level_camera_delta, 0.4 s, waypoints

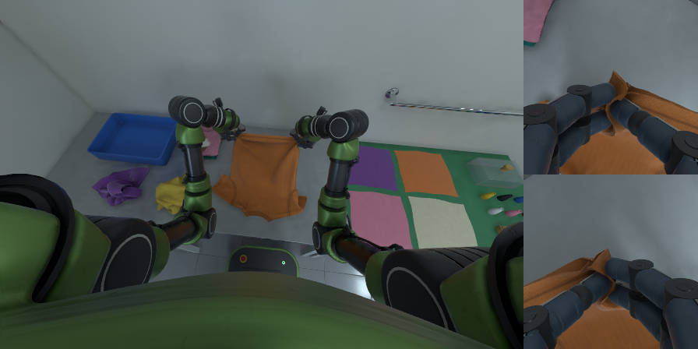R 147 537 423, -1 94 35, 89 16 -42, 0, tips 0 -9 146, 12 4 147, -12 4 147. L -105 537 454, 9 94 34, 97 -16 19, 0, tips 0 8 145, 12 -5 147, -12 -5 147. Base. Head 5 62. Camera 784, 0 88 47, 100 0 0

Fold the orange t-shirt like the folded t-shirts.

R500503504500500500500t500516492i500488495m500486493 L501503504500500500501t500484492i500513494m500513494
